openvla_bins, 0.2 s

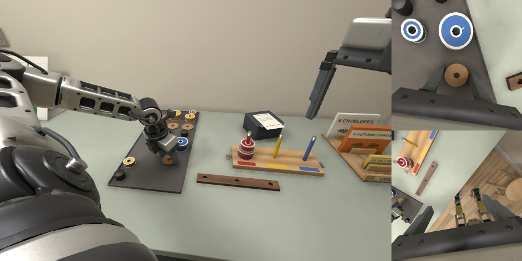R 222 -6 238, 0 83 56, 67 41 -61, 110. L -94 95 629, 16 70 70, 76 36 -54, 58. Base. Head 48 34. Camera 448, 0 -83 -56

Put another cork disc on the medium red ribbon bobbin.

128 128 128 128 128 128 255 128 128 128 128 128 128 110 128 128 128 128 128
